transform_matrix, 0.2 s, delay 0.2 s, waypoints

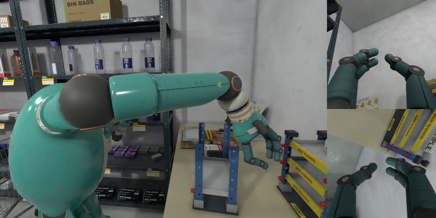R 578 -484 298, 53 -8 -85, 84 15 51, 17, tips 0 -18 146, 12 17 147, -12 16 147. L 291 253 322, 50 -26 83, -5 -96 -27, 12, tips 0 15 146, 12 -14 147, -12 -14 147. Base. Camera 209 -848 539, 23 95 -21, 97 -24 -3
right matrix: -0.087 0.844 0.528 0.578 0.985 0.151 -0.079 -0.484 -0.147 0.514 -0.845 0.298; gripper: 0.017; thumb: 0.000 -0.018 0.146; index: 0.012 0.017 0.147; middle: -0.012 0.016 0.147
left matrix: -0.864 -0.053 0.500 0.291 -0.091 -0.961 -0.259 0.253 0.495 -0.270 0.826 0.322; gripper: 0.012; thumb: 0.000 0.015 0.146; index: 0.012 -0.014 0.147; middle: -0.012 -0.014 0.147
base: 0.000 0.000 0.000

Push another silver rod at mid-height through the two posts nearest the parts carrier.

right matrix: -0.122 0.840 0.529 0.610 0.982 0.180 -0.060 -0.444 -0.146 0.512 -0.847 0.282; gripper: 0.018; index: 0.012 0.018 0.147; middle: -0.012 0.017 0.147
left matrix: -0.864 -0.054 0.501 0.292 -0.090 -0.962 -0.259 0.253 0.495 -0.269 0.826 0.322; thumb: 0.000 0.016 0.145; index: 0.012 -0.014 0.146
